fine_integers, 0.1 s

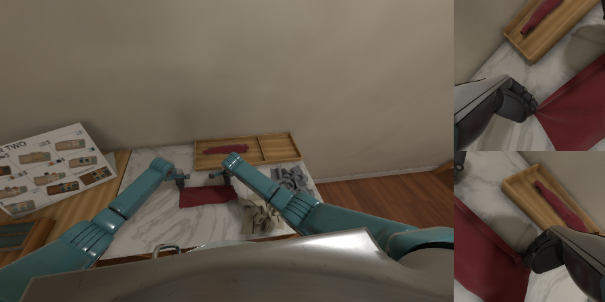R 424 -55 862, -37 1 -93, 93 -1 -37, 0, tips 15 44 122, 20 53 125, 4 52 124. L 434 175 862, -37 0 -93, -93 1 37, 0, tips 14 -44 122, 22 -52 125, 5 -54 125. Base. Camera 94 -9 1563, 60 -8 -79, -13 -99 0
42354,-5474,86230,-20260,-19941,3830,0,1460,4420,12212,2039,5335,12471,429,5162,12385,43429,17516,86185,20001,-20253,-3919,0,1405,-4443,12205,2247,-5247,12499,461,-5447,12492,0,0,0

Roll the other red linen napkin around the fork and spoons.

42568,-5463,86243,-20270,-19938,3830,0,1914,7142,10722,1977,3262,11447,481,4359,11972,43544,17619,86148,20002,-20262,-3931,0,1881,-7198,10708,1911,-3220,11475,496,-4415,11998,4,19,1
